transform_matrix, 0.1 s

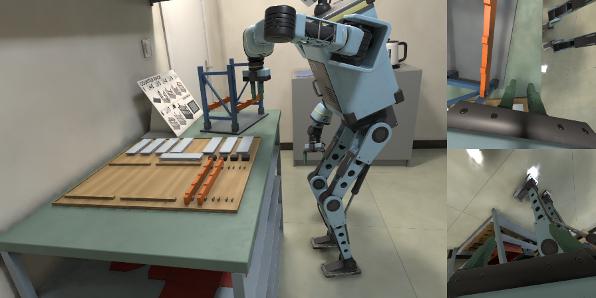R 27 -333 454, 17 53 -83, -76 60 23, 110. L 392 96 997, 0 -1 -100, -86 51 0, 24. Base. Camera 510 1402 1271, 4 -93 -36, -99 0 -10
right matrix: -0.623 -0.764 0.168 0.027 -0.595 0.602 0.532 -0.333 -0.508 0.232 -0.830 0.454; gripper: 0.110
left matrix: -0.506 -0.863 0.000 0.392 -0.863 0.506 -0.010 0.096 0.009 -0.005 -1.000 0.997; gripper: 0.024
base: 0.000 0.000 0.000

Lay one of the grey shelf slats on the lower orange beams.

right matrix: -0.622 -0.765 0.168 0.026 -0.596 0.601 0.533 -0.333 -0.509 0.231 -0.829 0.453
left matrix: -0.506 -0.863 -0.006 0.381 -0.863 0.506 -0.004 0.126 0.007 0.003 -1.000 0.997
